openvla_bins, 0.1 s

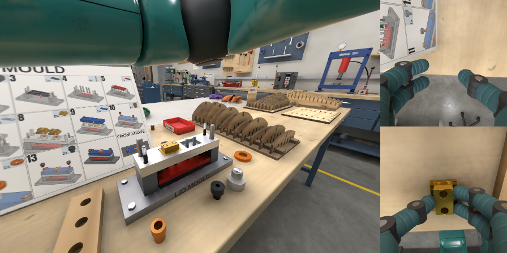R -206 185 82, -1 94 34, 82 -19 54, 19, tips 0 -18 146, 12 18 147, -12 19 147. L -419 36 88, -1 94 35, 58 29 -76, 34, tips 0 26 146, 12 -25 147, -12 -25 147. Base. Head -35 20. Camera 1079, 0 -94 -35

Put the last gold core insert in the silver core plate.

128 127 128 128 128 128 3 128 131 126 128 125 127 128 125 127 128 128 128 128 128 128 70 128 128 128 128 128 128 128 128 128 128 128 128 128 128
